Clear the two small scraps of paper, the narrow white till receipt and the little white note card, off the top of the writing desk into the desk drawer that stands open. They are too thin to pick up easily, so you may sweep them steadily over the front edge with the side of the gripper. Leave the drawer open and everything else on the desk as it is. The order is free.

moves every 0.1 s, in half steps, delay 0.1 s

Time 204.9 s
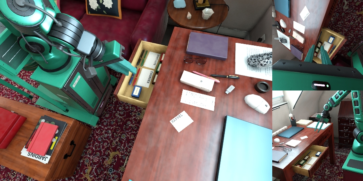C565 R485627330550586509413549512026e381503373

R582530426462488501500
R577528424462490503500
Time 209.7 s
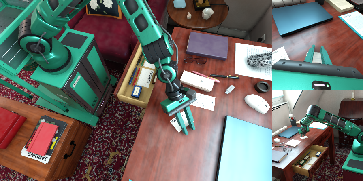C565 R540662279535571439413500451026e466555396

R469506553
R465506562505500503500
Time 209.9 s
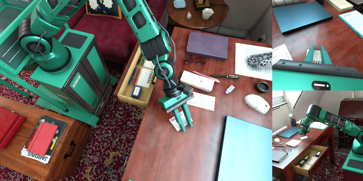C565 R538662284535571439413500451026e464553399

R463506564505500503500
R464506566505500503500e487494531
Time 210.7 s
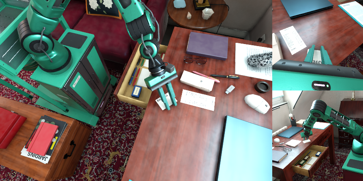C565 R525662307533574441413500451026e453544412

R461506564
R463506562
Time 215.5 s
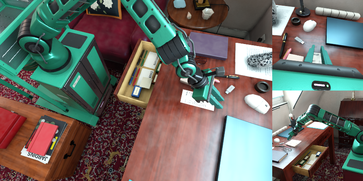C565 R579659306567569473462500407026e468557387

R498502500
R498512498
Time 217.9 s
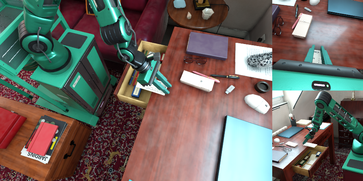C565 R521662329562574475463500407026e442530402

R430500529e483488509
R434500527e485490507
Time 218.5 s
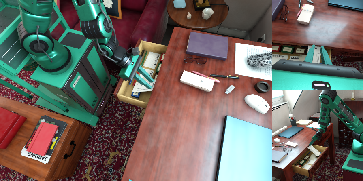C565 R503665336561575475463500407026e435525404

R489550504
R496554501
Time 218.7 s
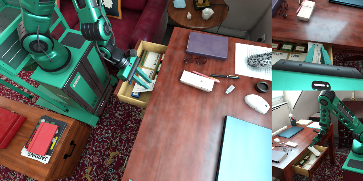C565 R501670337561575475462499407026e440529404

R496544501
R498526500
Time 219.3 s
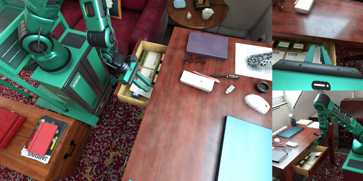C565 R501676337561575475462499407026e447535404

R493482503
R487460505502500500540
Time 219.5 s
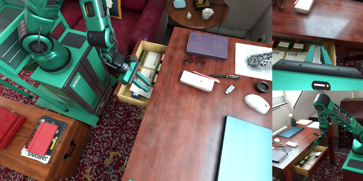C565 R501675337561575475463500407026e445534404

R479432508500500500540
R473416509500500500540e408432499
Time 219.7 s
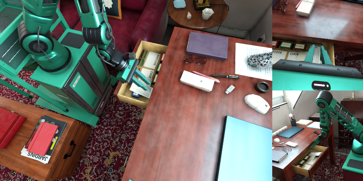C565 R499670338561576476462500407027e442531404

R470402512500500500540
R469400510500502500540
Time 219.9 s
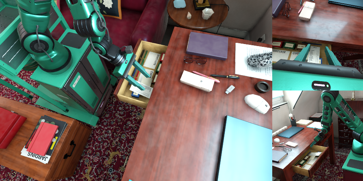C565 R496658339561576476463500407081e423517402

R474408511500502500540
R474414511500500498521
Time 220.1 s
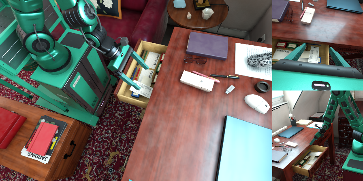C565 R494650340561576475462500407120e414513400

R478428510
R481444510
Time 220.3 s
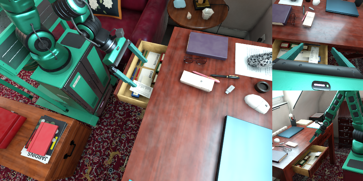C565 R490640341561575476463501407128e390504387

R489464508
hold
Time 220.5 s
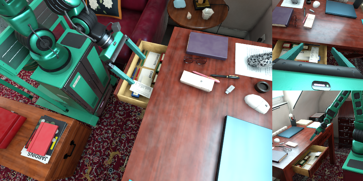C565 R490636341561575476463501407128e382503378

R494494503
hold
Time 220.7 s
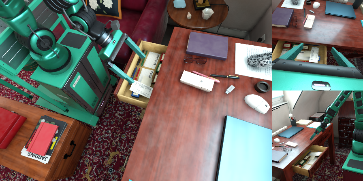C565 R490636342561575476463500407128e381503378

hold
hold
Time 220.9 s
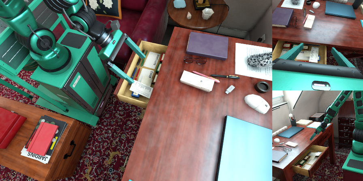C565 R489636342561575476463500407128e381503378

hold
hold
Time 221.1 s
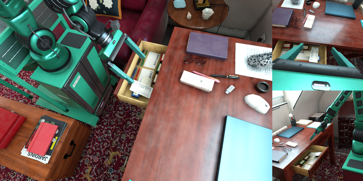C565 R489636341561575475463500407128e381503378

hold
hold
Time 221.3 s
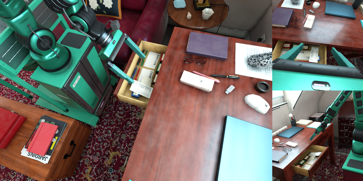C565 R489636341561575475463500407128e381503378

hold
hold
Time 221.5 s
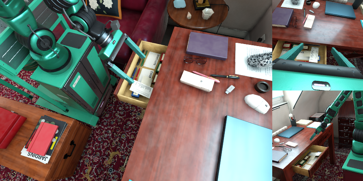C565 R489636341561575475463500407128e381503378

hold
hold
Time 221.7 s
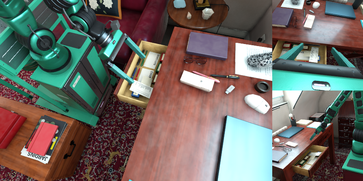C565 R489636341561575475463500407128e381503378

hold
hold
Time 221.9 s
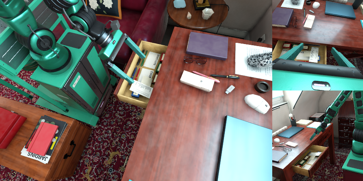C565 R489636341561575475463500407128e381503378

hold
hold
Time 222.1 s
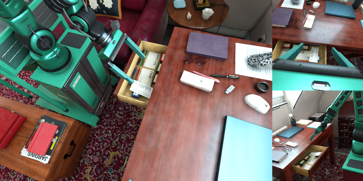C565 R489636341561575475463500407128e381503378

done
